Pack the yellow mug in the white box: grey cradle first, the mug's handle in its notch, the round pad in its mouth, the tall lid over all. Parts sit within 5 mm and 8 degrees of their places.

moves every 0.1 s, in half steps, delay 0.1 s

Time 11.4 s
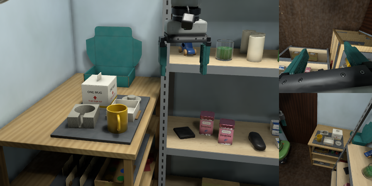C521 R529558430500600500400500490094e508478353

hold
B501500500
B504499499
B508498498
B512497497
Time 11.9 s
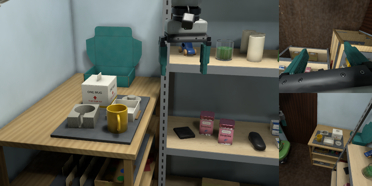C521 R529558431500600500400500490094e508478353

B516496495
R500500500 B520495494
B524494494
B527493493
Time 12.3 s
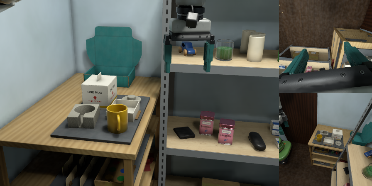C521 R533558437500600500400500492094e510478359

B530492492
B533491491
B535491491
B537490490
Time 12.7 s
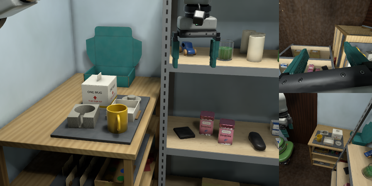C521 R540558451500600500400500495094e516478375

B540490490
B541489489
B542489489
B543489489
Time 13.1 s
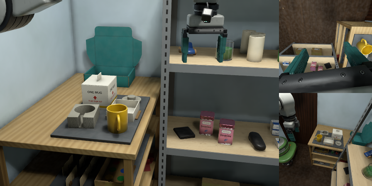C521 R548558464500600500400500498094e521478386

B543489488
B543489488
B542489489
B542489489
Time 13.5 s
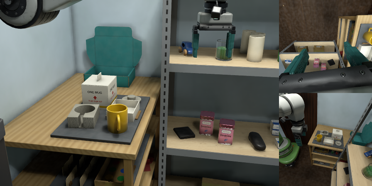C521 R558558479500600500400500501094e528478403

B541489489
B539490490
B537490490
B534491491
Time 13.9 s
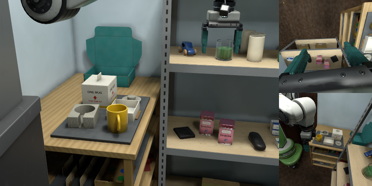C521 R568558493500600500400500505094e536478418

B532492492
B529493492
B526493493
B523494494
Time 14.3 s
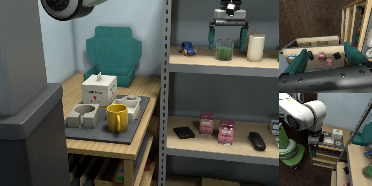C521 R576558504500600500400500507094e542478430

B519495495
B515496496
B511497497
B507498498
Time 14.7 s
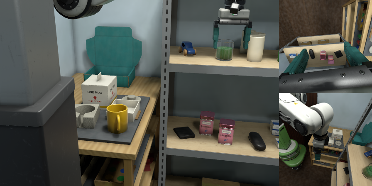C521 R581558509500600500400500509094e546478437

B504499499
hold
hold
hold
R479508503500484500460
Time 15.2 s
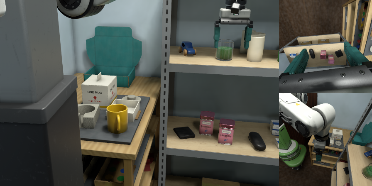C521 R582558511500600500400500509094e547478439

R455518506500468500460
R431528509500450500460
R415536512500438500460
R405540513500432500460
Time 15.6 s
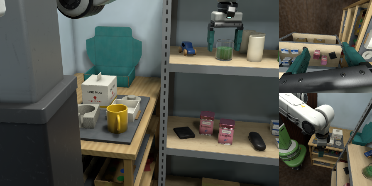C521 R573562512500600500401500487081e547478437

R402540513500430500460
R403540512500430500460
R405540513500430500500
R405540513499430502500
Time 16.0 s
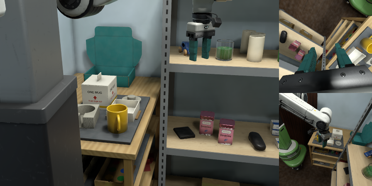C521 R552571514501600500421501439045e548481438

R403540512499430502500
R403540512500430500500
R402540513500430500500
R403540514500432500500e514534558
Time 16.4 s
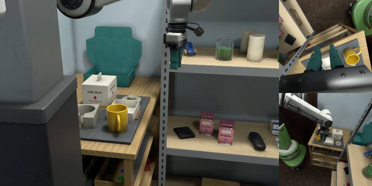C521 R529581517501600500469500405023e551486449

R405540513499432502500e512536564
R403540512499430502500
R403540512500430500500
R405540513500430500500
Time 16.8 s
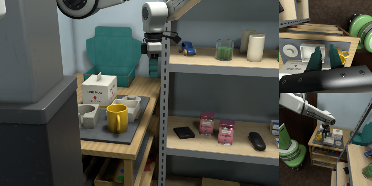C521 R510589520500600500514500401023e553492460

R405538513500430500500
R403540512500430500500
R403540512500432500500
R403540514499432502500
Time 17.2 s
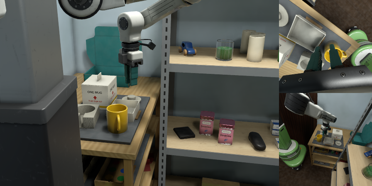C521 R490598523501600500562500422023e550500483

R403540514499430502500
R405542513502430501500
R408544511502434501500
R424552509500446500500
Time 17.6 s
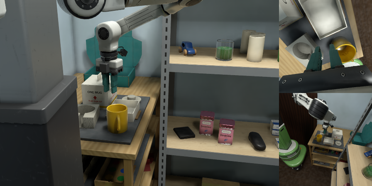C521 R466608526500600500595500469023e536512513

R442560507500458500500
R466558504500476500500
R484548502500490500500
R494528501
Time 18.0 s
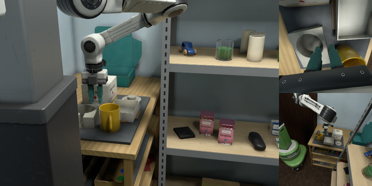C521 R456619527501600500600499495023e528520521

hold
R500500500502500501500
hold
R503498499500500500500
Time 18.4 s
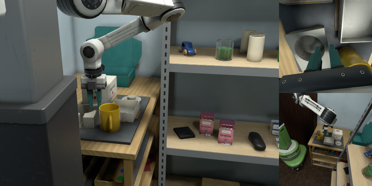C521 R455623527500600500600500496023e526523522

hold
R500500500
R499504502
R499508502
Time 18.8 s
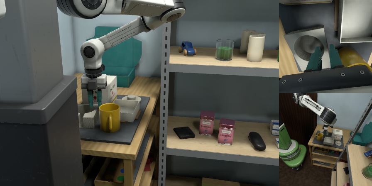C521 R455623527500600500600500496023e527523522

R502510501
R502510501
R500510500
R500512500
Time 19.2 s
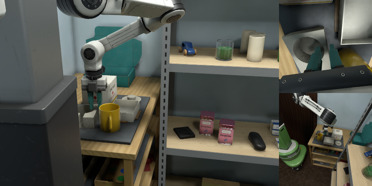C521 R455625528500600500600500496023e526525522

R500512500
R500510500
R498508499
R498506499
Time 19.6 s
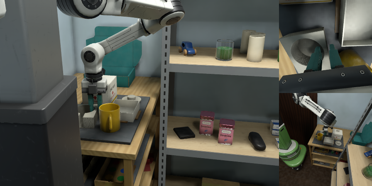C521 R455627528500600500600500496023e526526522

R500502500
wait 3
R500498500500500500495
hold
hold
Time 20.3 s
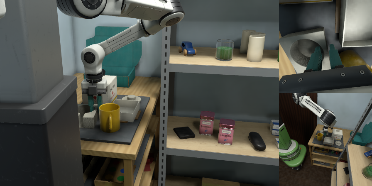C521 R455628528500600500600500496023e526527522

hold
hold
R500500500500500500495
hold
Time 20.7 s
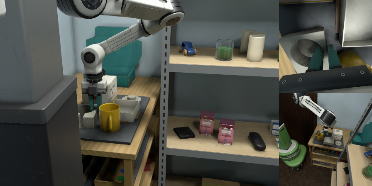C521 R455628528500600500600500496013e526527522

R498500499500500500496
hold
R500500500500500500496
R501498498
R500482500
